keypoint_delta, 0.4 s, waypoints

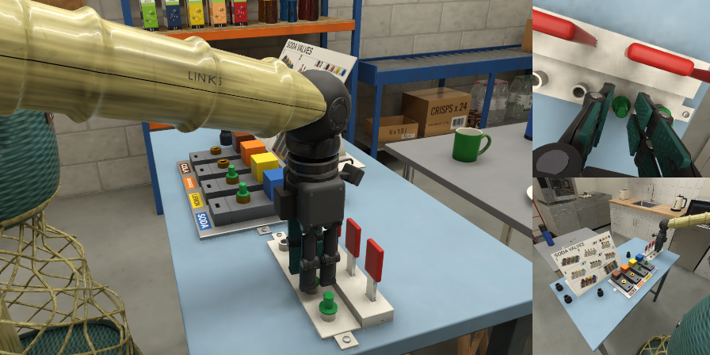R 52 359 467, 0 100 -1, 30 -1 -95, 28. Base. Camera 405, -1 42 91, 100 4 0

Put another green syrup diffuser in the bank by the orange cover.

R499500500511500473494500527 B500500500
